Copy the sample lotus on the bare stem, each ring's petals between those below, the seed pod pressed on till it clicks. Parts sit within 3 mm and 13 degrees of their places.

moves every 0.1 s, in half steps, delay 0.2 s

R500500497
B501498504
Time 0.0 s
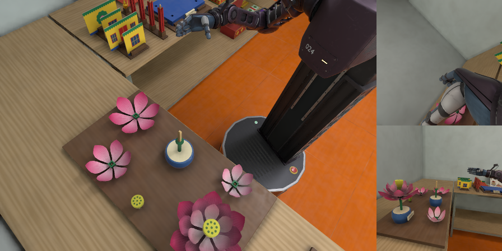C559 R510621410481498402403489520081t513490603i518589604m503590605r489590602l476588586e594654476

B504494515
B509488529
B513481543
B517476556
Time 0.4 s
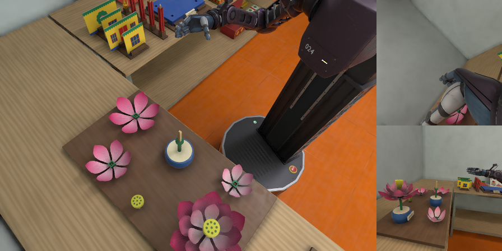C559 R508620407483497401402488517081t513490603i518589604m503590605r489590602l476588586e592654476

B520473565
B522471572
B523469575
B523469575
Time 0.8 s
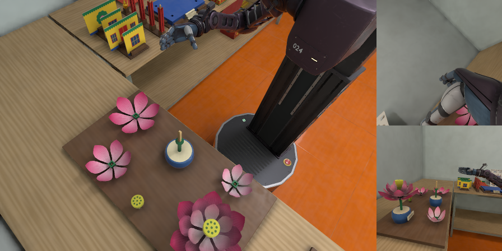C559 R495621389503497400401489497081t513490603i518589604m503590605r489590602l476588586e563654473

B522470572
B520473566
B517477556
B514481544
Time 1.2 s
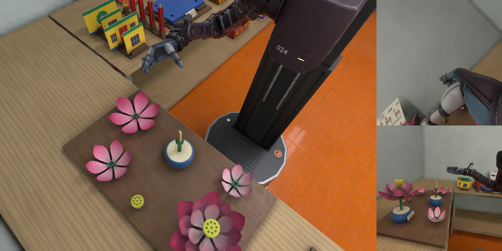C559 R486621367524497403403489476081t513490603i518589604m503590605r489590602l476588586e535654463

B510487531
B505493517
hold
hold
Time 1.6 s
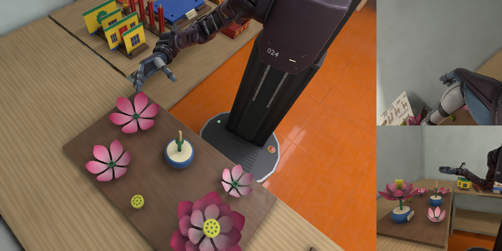C559 R483621356533498406406489467081t513490603i518589604m503590605r489590602l476588586e522654456

hold
hold
hold
hold
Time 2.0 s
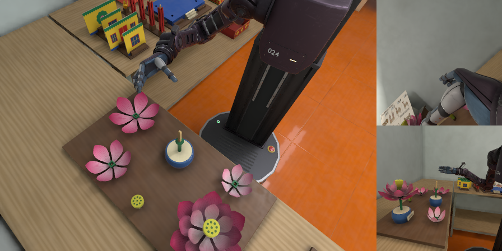C559 R483621356533497406406489467081t513490603i518589604m503590605r489590602l476588586e522654456

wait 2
R501508499e499508501
R501524499e499522501
R501542499e500538503
R500554497e501544504
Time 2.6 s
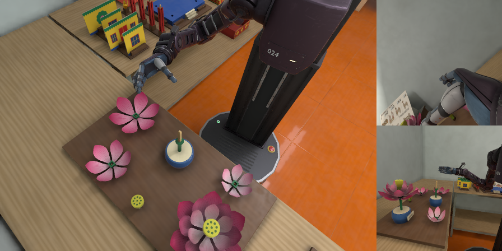C559 R483622356533498406406489467081t513490603i518589604m503590605r489590602l476588586e522654456

R500558497e501544504
R501552499e501544504
R503548497e500544503
R501544499e499544501
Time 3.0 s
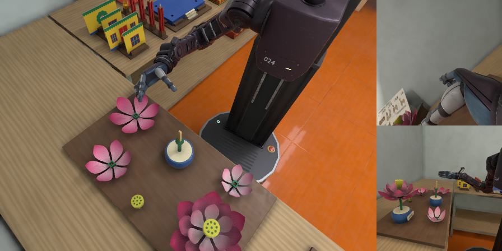C559 R483633356533498406406489467081t513490603i518589604m503590605r489590602l476588586e523664457

R501544499e499544501
R501544499e499546501
R503544497e497546500
R501538499e497548497
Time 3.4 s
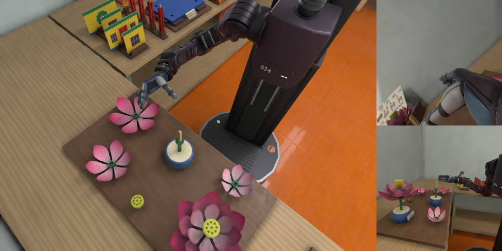C559 R483642356533498406406489467081t513490603i518589604m503590605r489590602l476588586e523673457

R501524499e497542494
hold
hold
hold
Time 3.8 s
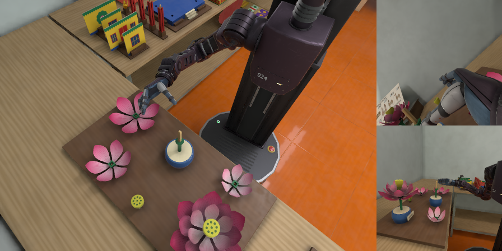C559 R483647356533497406406489467081t513490603i518589604m503590605r489590602l476588586e522681456

hold
R500502497
hold
R502500496501498501500
R506498489504496504500
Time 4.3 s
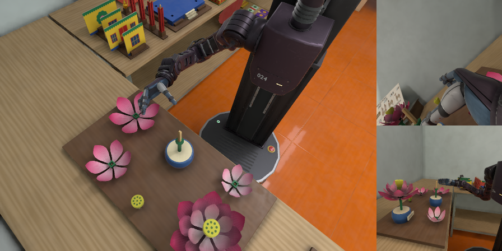C559 R483647356533497406406489467081t513490603i518589604m503590605r489590602l476588586e522680456

R511494479507490507500
R514490468514484512500
R515488461518480516500
R520488457523478522500
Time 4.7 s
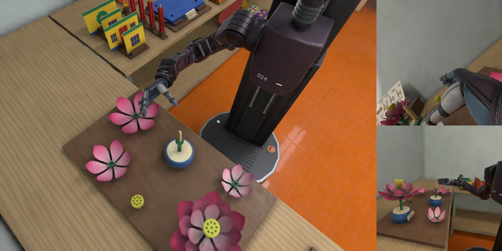C559 R485646353539503408409486461081t513490603i518589604m503590605r489590602l476588586e517678456

R521488455530476526500
R518488458536474532500e399416485
R511492465541476538500e397396487
R502494473545480542500e404382486
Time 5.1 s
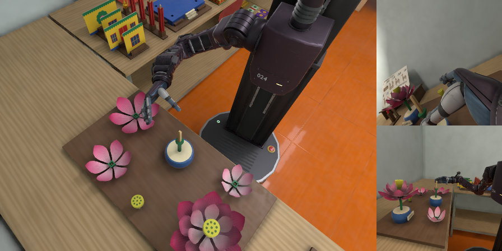C559 R488645345550527418419481444081t513490603i518589604m503590605r489590602l476588586e500668452

R491492484549486547500e417370485
R477490496552492547500
R463486510552500550500
R450480522552506550500
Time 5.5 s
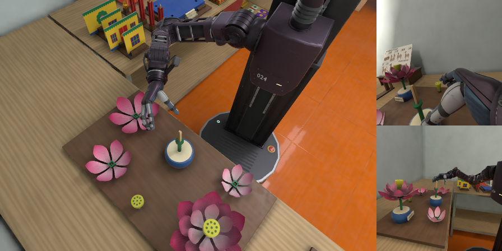C559 R487645342545564438432480430081t513490603i518589604m503590605r489590602l476588586e484644450

R439470535549512550500
R433460546545518545500e503368506
R435452553541522544500e517380509
R437448559537524539500e526388514
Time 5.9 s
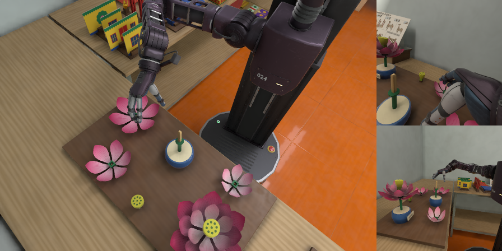C559 R475641349517591462433483428081t513490603i518589604m503590605r489590602l476588586e480615450

R447448558531524534500e532400514
R456452552526522528500e534418512
R465458544519518523500e531436509
R476468533514514517500e524456508
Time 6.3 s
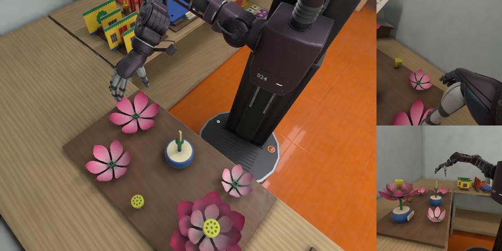C559 R463632361491598483426481435081t513490603i518589604m503590605r489590602l476588586e485596452

R487480521508508509500
R496492507504504504500
R500498500501502501500
hold
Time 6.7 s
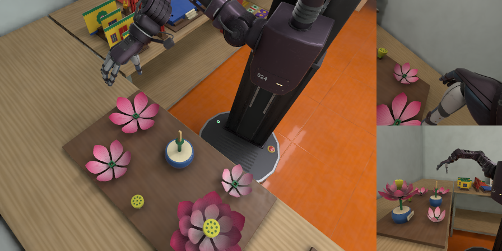C559 R459627367482598490423480439081t513490603i518589604m503590605r489590602l476588586e489590453

hold
R501498499
hold
R501512499500498500500
R503536497500496500500
R503564497501492501500
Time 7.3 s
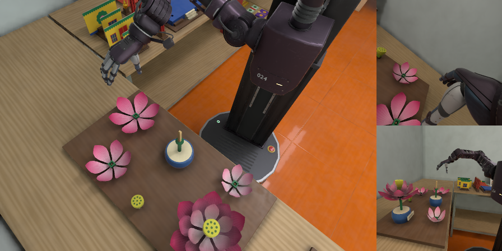C559 R459627367482598490423480439081t513490603i518589604m503590605r489590602l476588586e489590453

R503588497503488500500
R503600497504484502500
R503600497504482502500
R503590497503484503500
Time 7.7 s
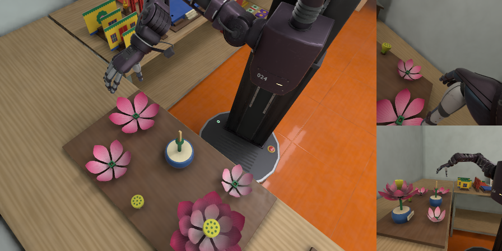C559 R459640367482598490427480435081t513490603i518589604m503590605r489590602l476588586e485599454

R503574500501488501500
R503560500501492501500
R503546500
R501530499501498499500
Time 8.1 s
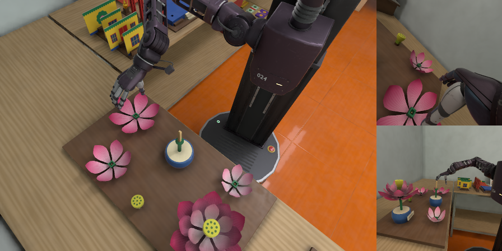C559 R459657366482598490434480428081t513490603i518589604m503590605r489590602l476588586e484605454

hold
hold
hold
hold
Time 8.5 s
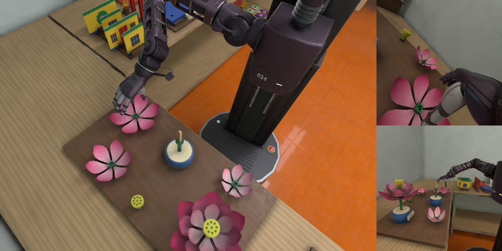C559 R459662366483598490435481426081t513490603i518589604m503590605r489590602l476588586e483607454

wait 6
R503498497
hold
hold
R501500499
hold
hold
Ri501500500r500493501l500499501
Rm501500500r500468497l501483506
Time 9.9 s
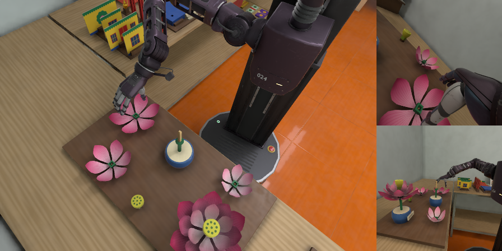C559 R459662366483598490435481426081t513490603i518589604m503590605r489590602l476588586e483607454

Ri502500500m502500500r501447476l505456499
Rr502453458l506447476
Rr502474460l504463460
Rr500495476
